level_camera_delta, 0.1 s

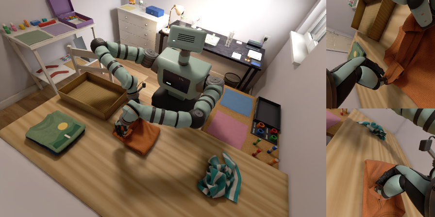R -46 711 566, 8 99 13, 40 9 -91, 2, tips 13 34 102, 17 48 104, 3 50 104. L -125 712 421, 10 92 -37, 84 -28 -47, 1, tips 13 -33 103, 18 -48 105, 4 -46 104. Base. Camera 794, 9 75 66, 99 -12 0

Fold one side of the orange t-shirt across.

R496510503501502500498t502514494i499490496m500495498 L495510503499501500499t502485494i499512495m500503499 B500500500
